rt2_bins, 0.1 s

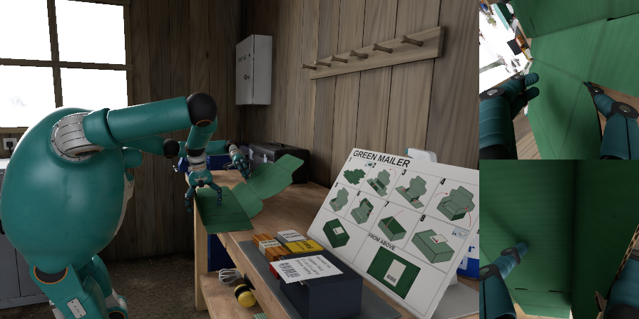R 417 -15 11, 17 10 -98, -98 12 -16, 98, tips 0 -54 144, 12 62 146, -12 61 147. L 624 70 84, 5 -87 -49, 45 46 -77, 59, tips 0 39 146, 12 -37 147, -12 -37 146. Base. Camera 187 -1156 375, 31 94 -16, 95 -31 1

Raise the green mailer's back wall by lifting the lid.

0 129 128 128 128 130 128 91 128 129 128 128 128 128 128 128 128 120 129 129 131 108 116 143 128 128 128 128 128 128 128 128 128 128 128 128
